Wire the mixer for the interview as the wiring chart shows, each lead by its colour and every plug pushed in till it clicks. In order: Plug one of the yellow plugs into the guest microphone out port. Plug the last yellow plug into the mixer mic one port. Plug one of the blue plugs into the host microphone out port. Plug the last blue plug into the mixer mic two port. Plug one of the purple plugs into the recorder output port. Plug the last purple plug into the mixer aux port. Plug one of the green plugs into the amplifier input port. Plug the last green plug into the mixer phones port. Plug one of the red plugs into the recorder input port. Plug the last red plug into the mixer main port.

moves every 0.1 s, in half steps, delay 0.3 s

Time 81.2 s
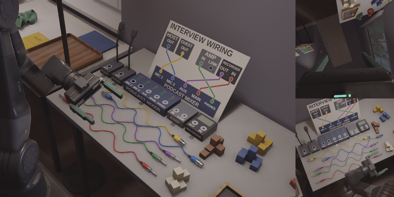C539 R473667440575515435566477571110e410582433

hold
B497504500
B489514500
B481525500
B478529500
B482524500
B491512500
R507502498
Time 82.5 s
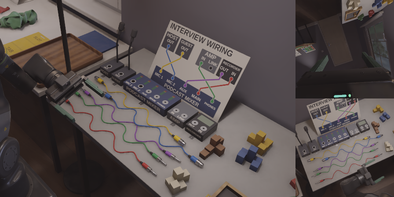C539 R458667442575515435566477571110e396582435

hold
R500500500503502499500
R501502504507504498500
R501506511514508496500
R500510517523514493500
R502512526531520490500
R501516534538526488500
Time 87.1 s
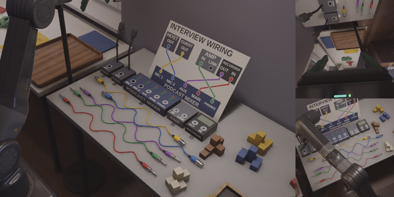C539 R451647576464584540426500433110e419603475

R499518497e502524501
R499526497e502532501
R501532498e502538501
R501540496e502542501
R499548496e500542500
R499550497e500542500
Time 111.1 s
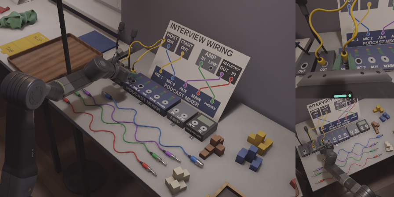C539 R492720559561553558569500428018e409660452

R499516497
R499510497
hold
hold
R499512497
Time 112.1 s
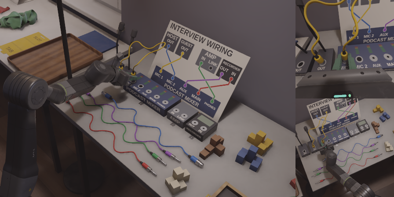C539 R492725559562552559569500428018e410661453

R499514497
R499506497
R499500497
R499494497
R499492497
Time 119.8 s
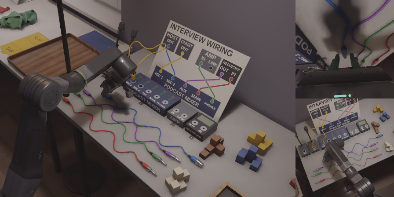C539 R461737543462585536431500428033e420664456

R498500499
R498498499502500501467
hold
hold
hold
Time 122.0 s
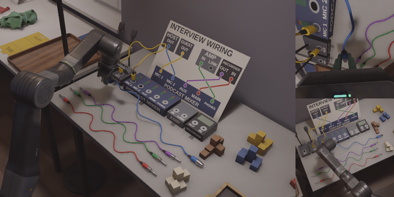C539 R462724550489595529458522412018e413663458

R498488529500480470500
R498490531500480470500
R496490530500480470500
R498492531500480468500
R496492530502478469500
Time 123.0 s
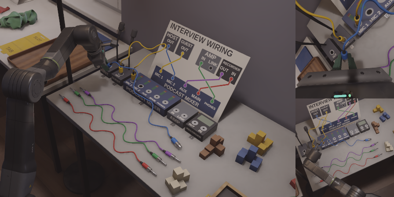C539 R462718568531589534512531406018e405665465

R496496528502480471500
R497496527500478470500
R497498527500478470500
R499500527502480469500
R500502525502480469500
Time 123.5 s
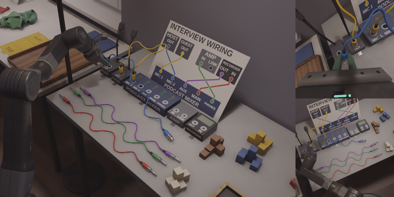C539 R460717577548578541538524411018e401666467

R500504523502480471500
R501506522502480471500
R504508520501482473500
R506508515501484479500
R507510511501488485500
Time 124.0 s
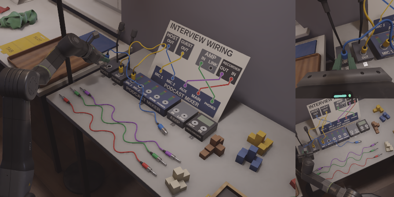C539 R461719585559562552560510421018e399666468

R507510509501494492500
hold
R503500499
hold
hold
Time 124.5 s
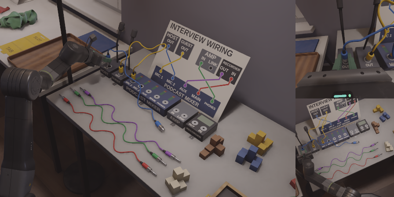C539 R462722589561553559569500428018e401668470

hold
hold
R501496496
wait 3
R501506498501500498500
R501514498
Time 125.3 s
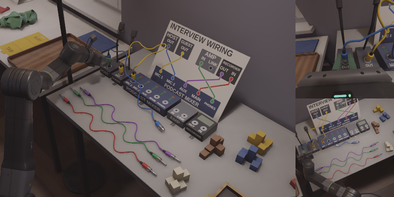C539 R462722589561553559569500428018e401668470

R501518498
R499514496
R499508496
hold
hold
R499516496
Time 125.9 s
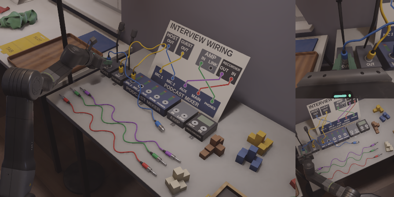C539 R463725589562552559569500428018e402668471

R499524496
R499526496497500501500
R499530496
R499528496
hold
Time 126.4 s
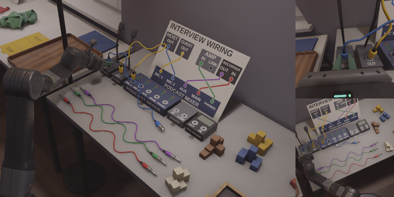C539 R463727589562551559569500428018e402669472

R499514496
R499506496
R499498496
R500492494
hold
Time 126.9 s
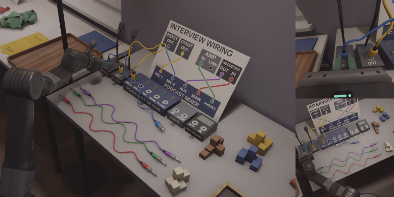C539 R463728589562551560569500428018e402669472

hold
R499496496500500500500
hold
hold
hold
R501498498
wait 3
R501498498500500500515
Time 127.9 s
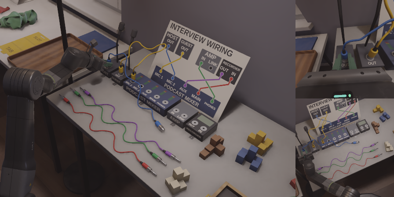C539 R463728589561553559569500428018e402669472

hold
hold
hold
hold
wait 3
R490486486
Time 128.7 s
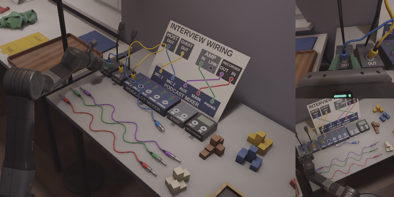C539 R463728590561553559569500428033e402669472

R483472475
R480460459494496500500
R485462444482492502500
R503470437475486504500
R522484436471482505500
R537494437469482504500
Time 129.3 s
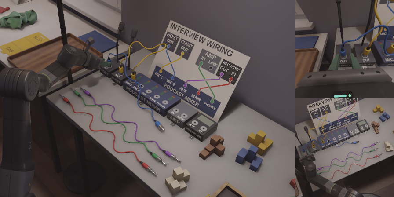C539 R459722583560555558571497430033e400665467

R543496437467480503500
R542498439466480505500
R542496439466480505500
R542498439467480503500
R542498439467482503500
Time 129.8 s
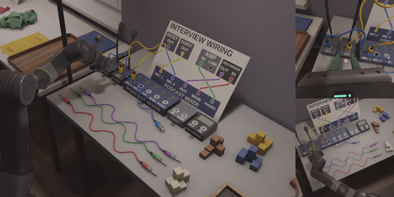C539 R467719566548573549582482446033e401660456

R543498437467482503500
R543498437468480506500
R545498437468480506500
R545500437467482503500
R544500435467482503500
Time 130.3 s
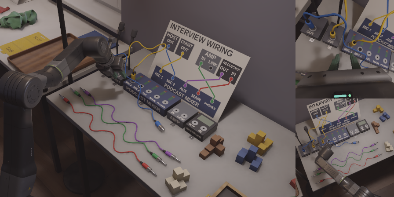C539 R479719549536587533591473470033e407660453

R544500435467482503500
R543500437467482503500
R543500437469480504500
R546500435469480504500
R546500435467482503500
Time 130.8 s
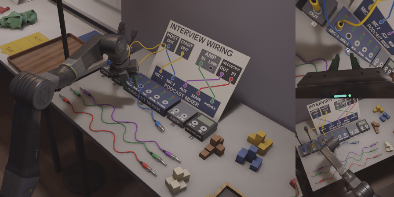C539 R491719532528595510596472496033e414662455

R545502437467482503500
R546500435467482503500
R546500435467480503500
R546502435469480504500
R546506435469482504500
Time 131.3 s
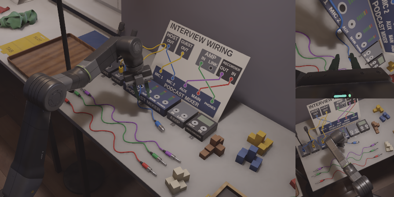C539 R504720514524596486595479521033e422666459

R544510439467482503500
R536520451470482502500
R526526462476486502500
R514526479484490503500
R503522491491494501500
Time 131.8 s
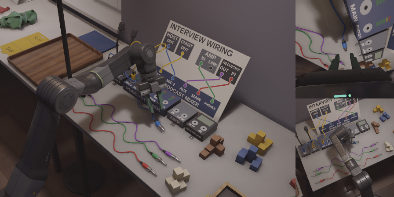C539 R516722498525589462590494543033e431671461

R499510497
hold
hold
hold
hold
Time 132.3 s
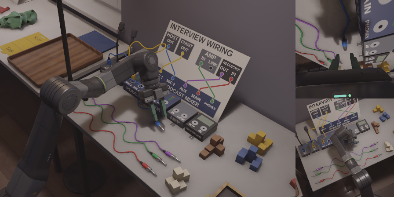C539 R519727494526585454587500549033e433672462

hold
R498500499
hold
R498500499498500499500
R498498499
R498498499500500500500
R498500499
R499510502
R499522502
R499534502
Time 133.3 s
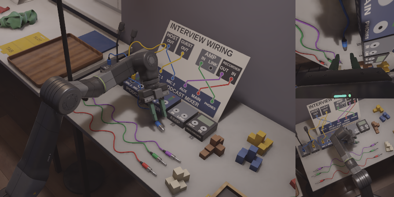C539 R519728494526585454587500549033e433673463

R499542502
R499538502
R498528499
R498518499
R500510500
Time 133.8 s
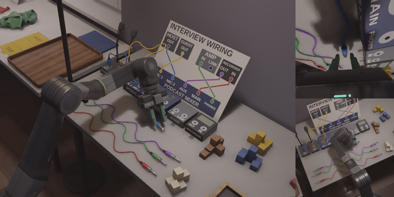C539 R519736495526585454587500549033e434673464

hold
hold
R499498497500500500467
hold
R498498499
hold
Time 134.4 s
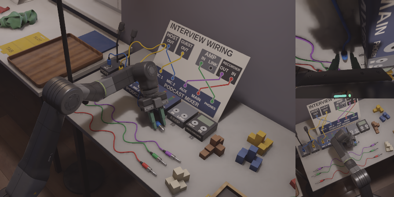C539 R519740495526585454587500549033e434674464

hold
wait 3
R499486497502500501500
R498470499504502499500
R499456504511508498500
R499448510520512496500
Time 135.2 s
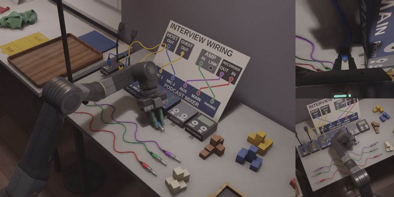C539 R519740495526585454587500549018e434674464

R493448519527516497500
R491454526531520496500
R487464531531520496500
R484472535531518496500
R482476538533518497500
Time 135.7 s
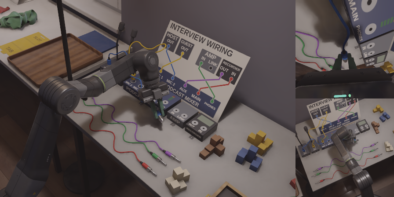C539 R518727498524591466592490539018e432671461

R482482540533520497500
R482486540531520496500
R482488538531518496500
R482490538531518496500
R481488538534520495500
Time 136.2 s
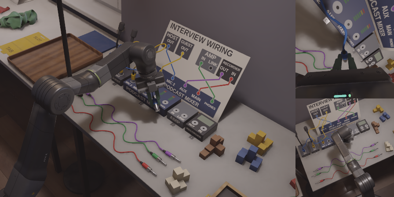C539 R514721509524597490596478516018e429668457

R481490538534520495500
R479488535531518496500
R481490536531518496500
R481490536531518496500
R479490535531520496500
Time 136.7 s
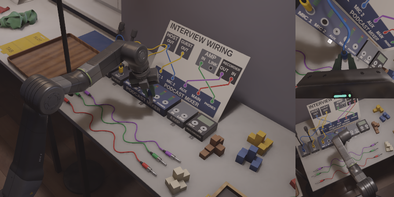C539 R509719520529595514596472490018e422663452

R479490535532520494500
R480490533534518495500
R480492533533518497500
R480492533531518496500
R479494535532518494500
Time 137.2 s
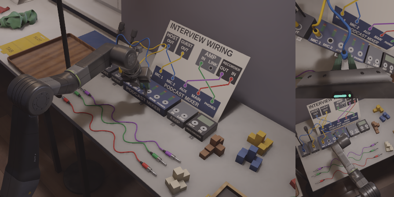C539 R504716530538586535590475465018e415659447

R480496533532520494500
R484500533531520496500
R490502535531518496500
R495506534532518494500
R500512530529518495500
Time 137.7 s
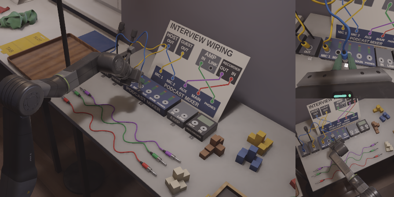C539 R499715540549571551580485443018e409657443

R505514523525514496500
R509516518518508498500
R509514511509504499500
R507506505
hold
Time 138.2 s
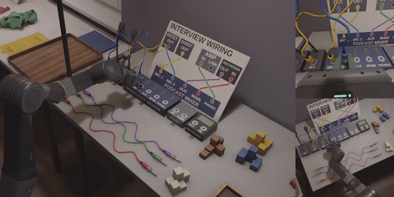C539 R499719548560554558570498429018e409658446

hold
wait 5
R499506497502500501500
R499514497
R499520497
R499518497
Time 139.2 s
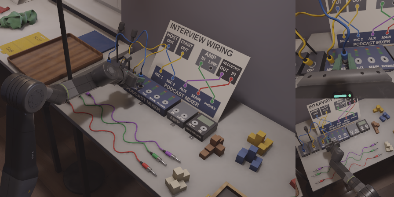C539 R500720549561553559569500428018e411659448

R499510497
hold
hold
hold
R499512497
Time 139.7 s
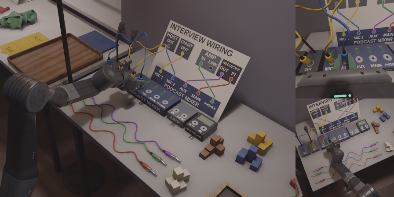C539 R501724549561552560569501428018e412659449

R499520497
R499526497
R499530497
R499530497
hold
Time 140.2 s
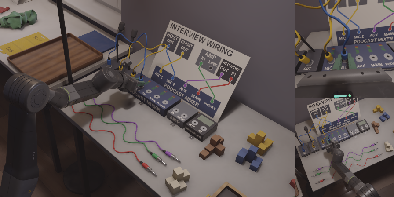C539 R500725549561552560569501428018e412659449

R499512496
R499504496
R499498497
R499492497
hold
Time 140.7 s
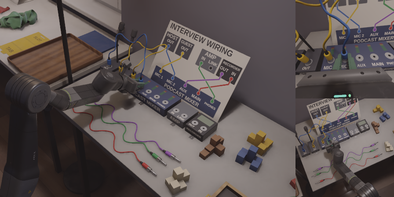C539 R500727549562551560569501428018e413660449

R497490497500500500500
hold
hold
R499498497
hold
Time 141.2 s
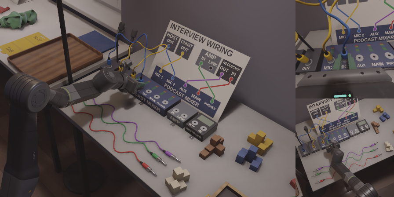C539 R501727550561553559569501428018e412660450

R499498497500500500500
hold
hold
hold
hold
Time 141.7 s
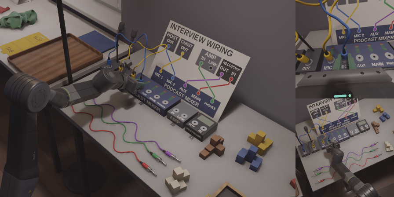C539 R501727549561553559569501428018e413660450

hold
R499498497500500500515
hold
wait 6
R493486491
R483474481498500499500
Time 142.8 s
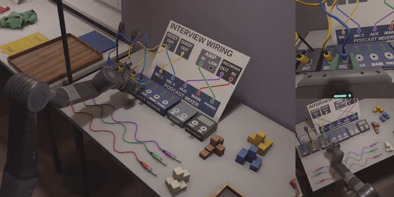C539 R501727549561553559569501428033e412660450

R479464463492494499500
R480464449484488499500
R488472443477484500500
R500484445470480500500
R511494444468478500500
R515498444468476500496
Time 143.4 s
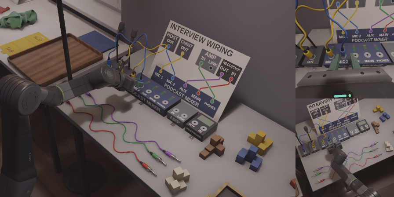C539 R497720542559556558573496431033e407656442

R520498443468476500500
R522498444468478500500
R522498442468478500500
R520498441469478498500
R520500441469478498500
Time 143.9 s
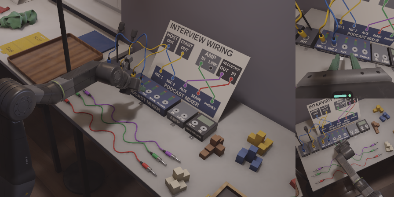C539 R499718527547572551585479452033e406654436

R522500444468478500500
R522500444468478500500
R522500442469478498500
R523500440469478498500
R522502442468478500500
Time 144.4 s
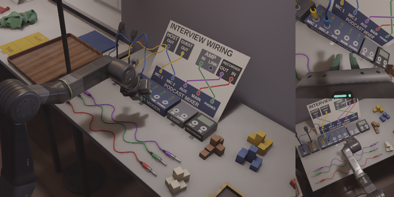C539 R505718511538585537592468479029e410655435

R522500442468478500500
R522500442468478500500
R523502440469478498500
R522502442469478498500
R522500442471478498500
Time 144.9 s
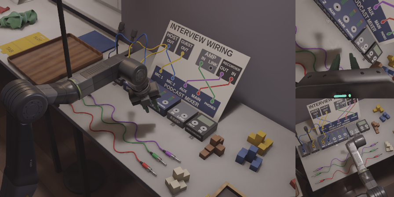C539 R511718496532593518593466510029e415656436

R522502442471478498500
R523504440468478500500
R522504442468478500500
R522504442469478498500
R523504440469478498500
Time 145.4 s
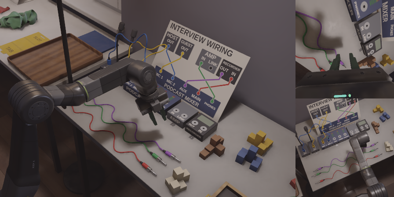C539 R518719479531595498588472539029e419657437

R524508443469478498500
R523514447469478498500
R517520457473480499500
R510524470477484498500
R506522483484488499500
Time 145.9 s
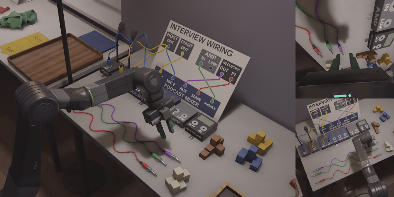C539 R525721463535591477576487564029e422659437

R500518494490494499500
R498510499
R498502499
R498498499500500500500
hold
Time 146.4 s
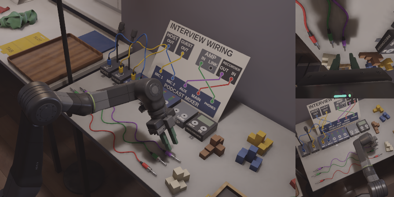C539 R528727456539585466567500575029e424659437

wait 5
R497510501
R497522501
R497536501
R497542501500502500500
R498538499
R498528499
